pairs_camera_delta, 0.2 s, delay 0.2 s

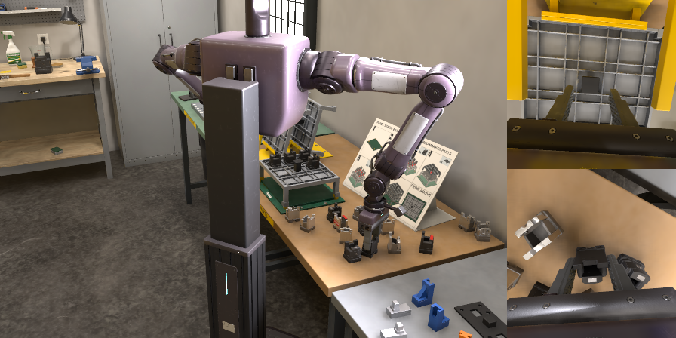R 373 232 1583, 2 91 40, -65 32 -69, 45. L 37 -216 2252, 83 31 47, -34 -38 86, 50. Base. Camera 906, -2 -91 -41

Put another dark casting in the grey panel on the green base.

R: position x=+0 y=-9 z=-4 rotation rx=+0.0 ry=-0.5 rz=-0.2 grip=-13 | L: position x=+0 y=+0 z=+0 | base forward=+0 left=+0 turn_left=+0.0
